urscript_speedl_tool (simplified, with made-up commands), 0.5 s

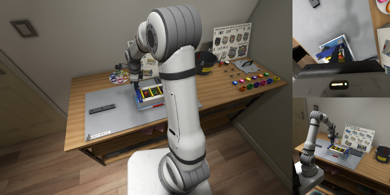R -65 550 544, 0 100 0, 5 0 100, 17. Base. Camera 678, 0 77 63, 100 0 0

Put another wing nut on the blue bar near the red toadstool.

speedl(in_tool([0.001, 0.000, 0.019, 0.00, 0.00, 0.00]), a=5)
rq_move(231)
set_base([0.000, 0.000, 0.000])
